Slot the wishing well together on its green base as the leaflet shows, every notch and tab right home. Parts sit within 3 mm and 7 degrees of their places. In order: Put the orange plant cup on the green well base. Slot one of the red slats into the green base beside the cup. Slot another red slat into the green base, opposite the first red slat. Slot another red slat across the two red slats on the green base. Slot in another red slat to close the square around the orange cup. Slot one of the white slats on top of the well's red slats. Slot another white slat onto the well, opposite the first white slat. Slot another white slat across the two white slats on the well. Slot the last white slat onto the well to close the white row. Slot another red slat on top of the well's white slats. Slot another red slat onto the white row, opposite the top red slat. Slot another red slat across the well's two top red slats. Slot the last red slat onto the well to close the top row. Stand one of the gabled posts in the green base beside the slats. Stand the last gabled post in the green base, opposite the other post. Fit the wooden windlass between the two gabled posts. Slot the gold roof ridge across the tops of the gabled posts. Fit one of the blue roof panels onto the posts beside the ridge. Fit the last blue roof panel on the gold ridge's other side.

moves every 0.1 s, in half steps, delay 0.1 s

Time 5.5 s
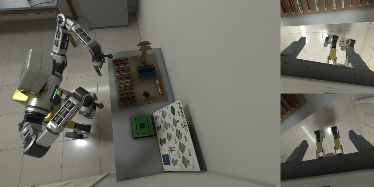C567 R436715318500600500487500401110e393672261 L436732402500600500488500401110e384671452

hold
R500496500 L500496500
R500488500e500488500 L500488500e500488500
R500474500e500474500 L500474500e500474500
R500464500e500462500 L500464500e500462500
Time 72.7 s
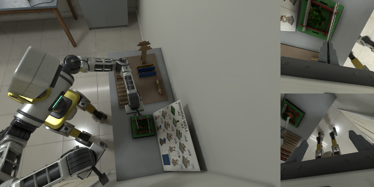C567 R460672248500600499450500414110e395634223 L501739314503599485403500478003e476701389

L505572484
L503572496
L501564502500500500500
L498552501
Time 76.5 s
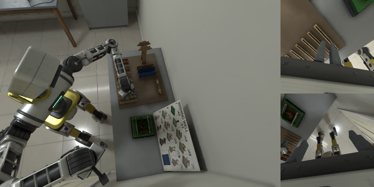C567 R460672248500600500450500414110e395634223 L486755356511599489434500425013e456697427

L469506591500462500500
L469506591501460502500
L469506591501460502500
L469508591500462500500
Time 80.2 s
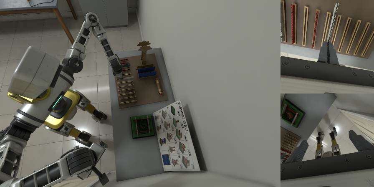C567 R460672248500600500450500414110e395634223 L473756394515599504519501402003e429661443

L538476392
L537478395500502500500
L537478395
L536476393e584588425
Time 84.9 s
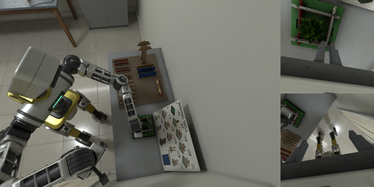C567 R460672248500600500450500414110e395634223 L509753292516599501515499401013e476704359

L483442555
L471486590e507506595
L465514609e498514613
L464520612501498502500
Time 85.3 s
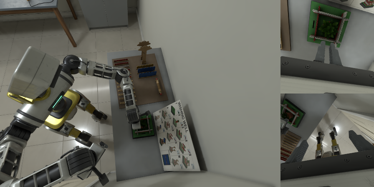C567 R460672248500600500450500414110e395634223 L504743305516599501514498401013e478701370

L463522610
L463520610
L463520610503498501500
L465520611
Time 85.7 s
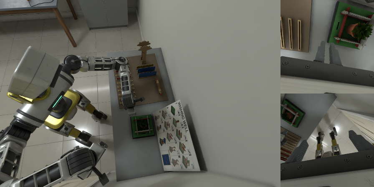C567 R460672248500600500450500414110e395634223 L497747329516599501515499401013e474704395

L465520609
L463520610
L463520610501498502500
L465518609
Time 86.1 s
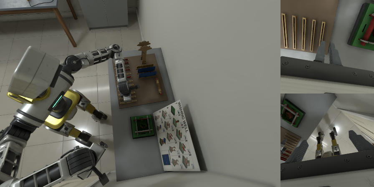C567 R460672248500600500450500414110e395634223 L489751352516599502516499401013e463700418

L465518609
L465518609
L465518609501498502500
L465518609
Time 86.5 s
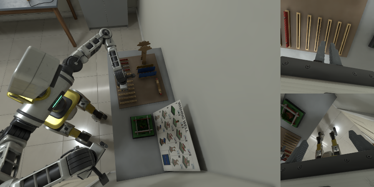C567 R460672248500600500450500414110e395634223 L481755375516599502517500401013e446685436

L465518609500498500500e419408531
L465518609e424418517
L465516609
L465516609
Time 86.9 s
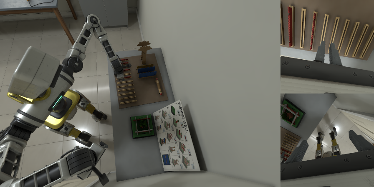C567 R460672248500600500450500414110e395634223 L473759399516599502518500402013e430665443

L465518609501498502500
L465518606
L465518606500498500500
L467522601502498499500
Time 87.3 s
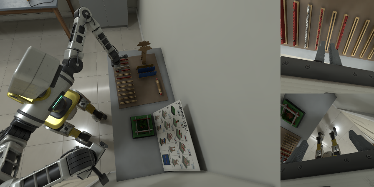C567 R460672248500600500450500414110e395634223 L466763422515599503519500402013e420652442

L476532574
L486538540
L494526514
L499510503
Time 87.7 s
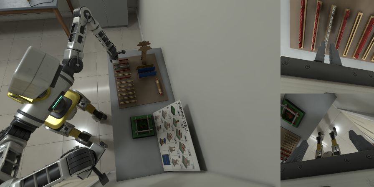C567 R460672248500600500450500414110e395634223 L461769435515599503520500402013e420651441

hold
hold
L500520500
L500538500
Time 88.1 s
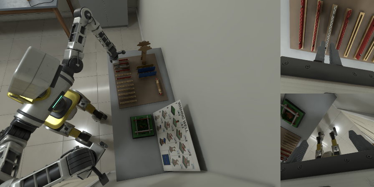C567 R460672248500600500450500414110e395634223 L461770436515599504520501402013e420652442

L502530499
L502510499
hold
hold
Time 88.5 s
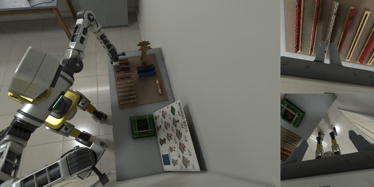C567 R460672248500600500450500414110e395634223 L461775435515599504520501402013e423656443

L500500500500500500487
hold
hold
hold
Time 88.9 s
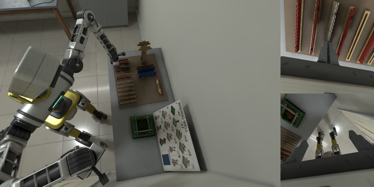C567 R460672248500600500450500414110e395634223 L461775435515599504520501402003e422656443

L500496500
L499472498
L503444492e471458492
L512430465
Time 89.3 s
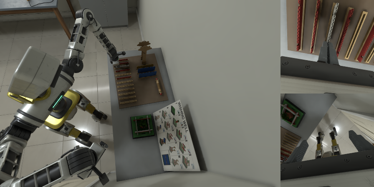C567 R460672249500600500450500414110e395634223 L461771435515599504520501402003e422654442

L524434435
L533454413
L537476399
L541486393498502501500
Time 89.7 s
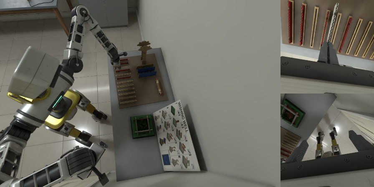C567 R460672248500600500450500414110e395634223 L467759420515599504520501402003e417649441

L540488391
L540488391
L540486391499502498500
L540486391
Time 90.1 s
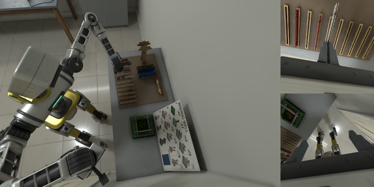C567 R460672248500600500450500414110e395634223 L475756397515599503519500402003e428661443

L539488394
L539488394500502500500
L538486392
L538486392
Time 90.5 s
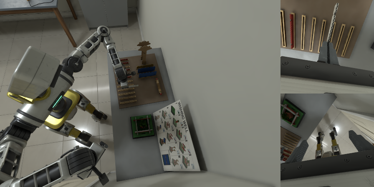C567 R460672248500600499450500414110e395634223 L484753374515599503517500402003e444682438

L538486392500502500500e579578416
L541488393
L540486391
L538488392500502500500
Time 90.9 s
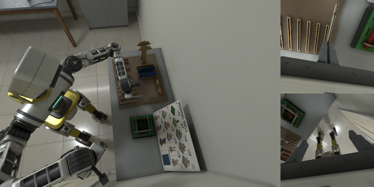C567 R460672248500600499450500414110e395634223 L492750351515599503517500401003e461699421

L538486392
L538486392499502498500
L537490395499502498500
L532510406
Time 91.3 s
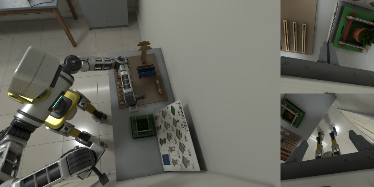C567 R460672248500600499450500414110e395634223 L501748328515599503516501401003e472706397

L527530424
L518546455
L508548480497502499500
L501534497
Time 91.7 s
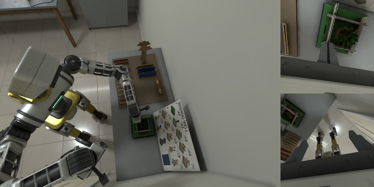C567 R460672248500600500450500414110e395634223 L506754314515599503515501401003e475708381

hold
L501502502
hold
hold
L500504500
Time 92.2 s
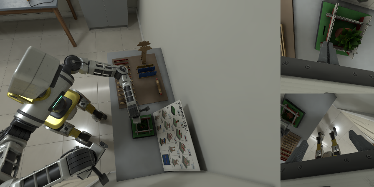C567 R460672248500600500450500414110e395634223 L506757314515599502514500401003e474710381

L500508500497500499500
L500512500
L500512500
L500512500
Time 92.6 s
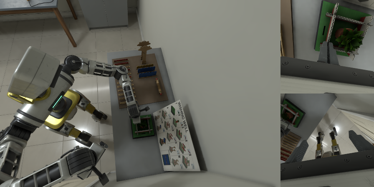C567 R460672248500600500450500414110e395634223 L506759314516599501514498401003e474711381

L500512500
L500512500
L498510501
hold
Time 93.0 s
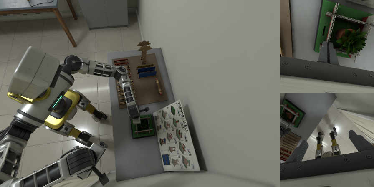C567 R460672248500600500450500414110e395634223 L506761314516599501514498401003e473712381

hold
L500502500501500502510
hold
L500502500500500500500
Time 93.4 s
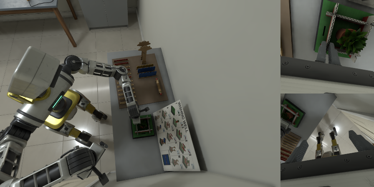C567 R460672248500600500450500414110e395634223 L506761314515599501514499401013e473712381

hold
L500498500
L501478502e506484504
L498452505
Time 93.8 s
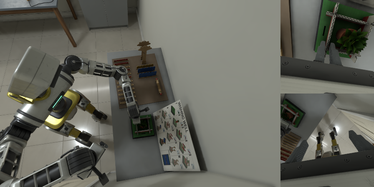C567 R460672248500600500450500414110e395634223 L506761314516599501514499401013e473712381

L488444530
L474450560
L466474584501498502500
L460498595
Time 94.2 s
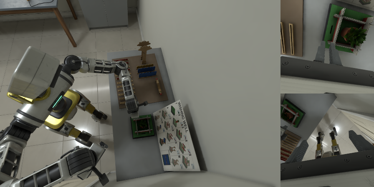C567 R460672248500600500450500414110e395634223 L502750323516599501514498401013e474708388

L460512600500498500500
L458514601500498500500
L458512601
L460512600503498501500
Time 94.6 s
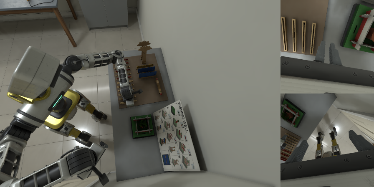C567 R460672248500600500450500414110e395634223 L493752344516599501516498401013e466705410

L460512600
L458512601501498502500
L458512601501496502500
L457514599
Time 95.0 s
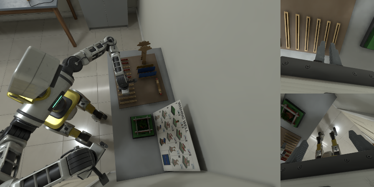C567 R460672248500600500450500414110e395634223 L485755366516599502517499402013e453694430

L460514600
L460512600500498500500
L458510601e428402522
L459512598500498500500e431410514
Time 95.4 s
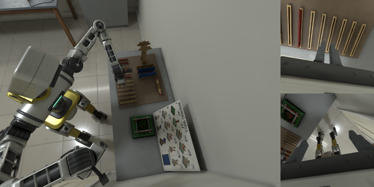C567 R460672248500600500450500414110e395634223 L476758387516599503519500402013e438673441

L463526592500498500500
R500500500 L466542584
L477550558
L489550528
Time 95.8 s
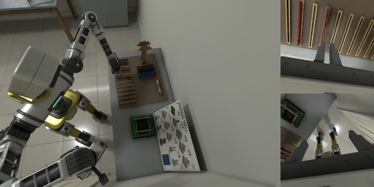C567 R460672248500600500450500414110e395634223 L468764406515599503520500402013e427658442

L496534506
hold
L500502500
L500500500
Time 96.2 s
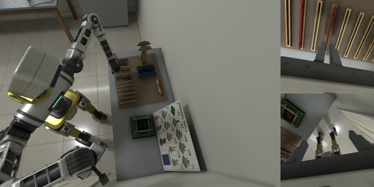C567 R460672248500600500450500414110e395634223 L467770408515599503520499402013e429661442

L500502500
L500516500500498500500
L500536500
L500532500
hold
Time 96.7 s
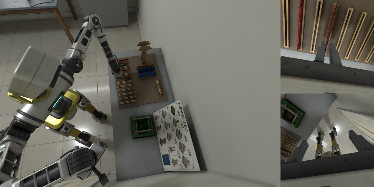C567 R460672248500600500450500414110e395634223 L467774408515599503521500402013e431664442

L500500500502500499500
hold
hold
L500500500500500500487
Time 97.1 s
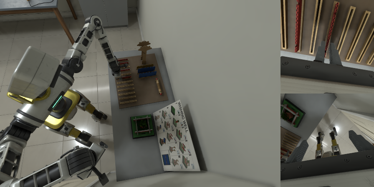C567 R460672248500600500450500414110e395634223 L467775408516599504521500402013e432665442

hold
L500500500
hold
L500498500
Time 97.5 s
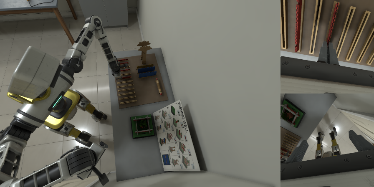C567 R460672248500600500450500414110e395634223 L467775408516599504521500402003e432665442

L502478499
L503452496500502500500
L513434480501510502500
L526430458501522502500
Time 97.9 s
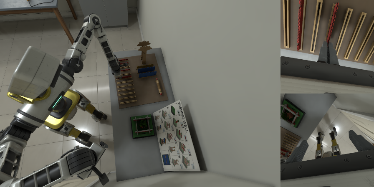C567 R460672248500600500450500414110e395634223 L467770407516599503520500402003e430661442

L539446438500530500500
L544468427498534501500
L547482423498538501500
L549486422500538500500
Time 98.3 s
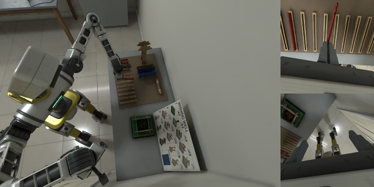C567 R460672248500600500450500414110e395634223 L475759395515599500500500400003e431662442

L547486423499538498500
L547486423499538498500
L547486423500536500500
L547486423500536500500
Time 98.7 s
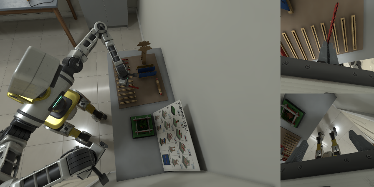C567 R460672248500600500450500414110e395634223 L485756379515599496472500404003e441678440

L547486423500538500500
L545486424499538498500
L545486424499538498500e554548442
L547486423502538499500
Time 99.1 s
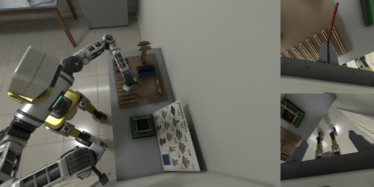C567 R460672248500600500450500414110e395634223 L495753363513599492446500416003e453694430

L547484423502536499500
L545484424499536498500
L545486424499538498500
L545486424500538500500
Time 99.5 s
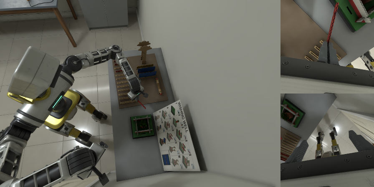C567 R460672248500600500450500414110e395634223 L505749346510599489425500434003e464702415

L545486424500538500500
L546484426499536498500
L546486426499536498500
L545488424499538498500
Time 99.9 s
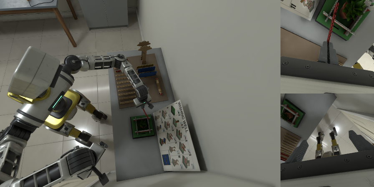C567 R460672248500600499450500414110e395634223 L515746330506599486410500457003e473703398

L542504430499534498500
L535526440499530498500
L525542461499520498500
L512548483
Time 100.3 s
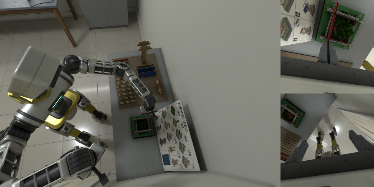C567 R460672248500600500450500414110e395634223 L523747315503599485402500482003e478702380

L504536498500502500500
hold
L500502500
hold
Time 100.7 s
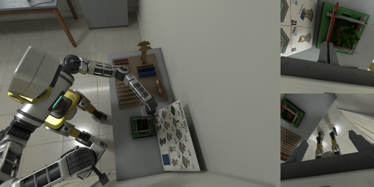C567 R460672248500600500450500414110e395634223 L525754313502599485401500486003e477704376

hold
L500504500
L499508498498500501500
L499512498
L499512498
